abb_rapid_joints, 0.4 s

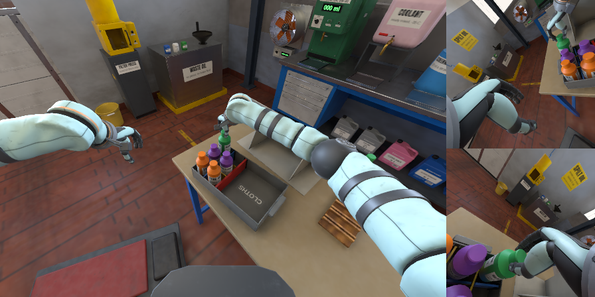R joints 72 19 -58 58 68 -68 50, 625 -1 1031, 0 0 -100, 92 38 0, 22, tips 11 22 104, 17 55 105, 3 57 104. L joints 56 84 -51 132 84 -86 93, 423 261 1133, 0 0 -100, -100 0 0, 46, tips 12 -10 104, 17 -69 105, 3 -68 106. Torso joints 370. Base. Head 0 45. Camera 87 2 1503, 69 0 -72, 0 -100 0
T_ROB_R: MoveAbsJ [71.7,18.8,-58.0,57.8,67.8,-68.1,49.5], vmax, fine, tool0;
T_ROB_R: g_MoveTo 21.7;
T_ROB_R: Set_thumb [10.8,21.9,104.3];
T_ROB_R: Set_index [16.6,55.4,104.7];
T_ROB_R: Set_middle [3.0,57.0,104.1];
T_ROB_L: MoveAbsJ [56.4,83.6,-50.6,132.4,83.7,-85.8,92.7], vmax, fine, tool0;
T_ROB_L: g_MoveTo 46.0;
T_ROB_L: Set_thumb [12.4,-10.2,104.4];
T_ROB_L: Set_index [17.2,-69.2,105.1];
T_ROB_L: Set_middle [3.1,-68.4,105.6];
Set_torso [370.4];
Set_base [0.0,0.0,0.0];
Set_head [0.1,45.0];

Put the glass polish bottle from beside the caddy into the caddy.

T_ROB_R: MoveAbsJ [71.0,18.2,-58.3,56.8,66.9,-66.8,49.0], vmax, fine, tool0;
T_ROB_R: g_MoveTo 6.5;
T_ROB_R: Set_thumb [13.9,51.0,93.2];
T_ROB_R: Set_index [16.5,39.5,98.9];
T_ROB_R: Set_middle [3.9,45.0,99.1];
T_ROB_L: g_MoveTo 46.2;
T_ROB_L: Set_thumb [12.2,-10.2,104.4];
T_ROB_L: Set_index [17.2,-69.1,105.1];
T_ROB_L: Set_middle [3.2,-68.3,105.6];
Set_base [0.1,0.0,0.0];
